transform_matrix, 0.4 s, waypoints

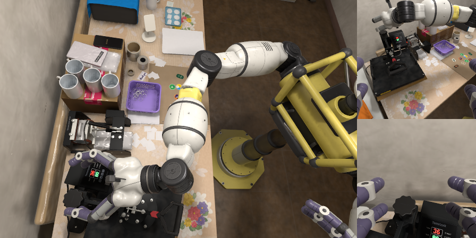R 1112 -157 449, 84 -34 -43, -37 -93 1, 124, tips 29 -75 234, 29 74 234, -29 74 234, -29 -74 234. L 597 275 601, 44 -77 -47, -88 -47 -5, 202, tips 29 117 235, 29 -117 234, -29 -117 234, -29 117 234. Camera 954 -25 1245, -29 -25 -92, -89 43 16
right matrix: 0.401 -0.370 0.838 1.112 -0.152 -0.929 -0.338 -0.157 0.904 0.008 -0.428 0.449; gripper: 0.124; thumb: 0.029 -0.075 0.234; index: 0.029 0.074 0.234; middle: -0.029 0.074 0.234; ring: -0.029 -0.074 0.234
left matrix: 0.179 -0.879 0.442 0.597 -0.435 -0.473 -0.766 0.275 0.883 -0.055 -0.467 0.601; gripper: 0.202; thumb: 0.029 0.117 0.235; index: 0.029 -0.117 0.234; middle: -0.029 -0.117 0.234; ring: -0.029 0.117 0.234

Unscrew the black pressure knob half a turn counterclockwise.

right matrix: 0.396 -0.363 0.843 1.122 -0.155 -0.932 -0.328 -0.153 0.905 -0.001 -0.425 0.446; index: 0.029 0.075 0.234; middle: -0.029 0.075 0.234; ring: -0.029 -0.075 0.234
left matrix: 0.176 -0.879 0.443 0.596 -0.432 -0.474 -0.767 0.275 0.884 -0.056 -0.464 0.602
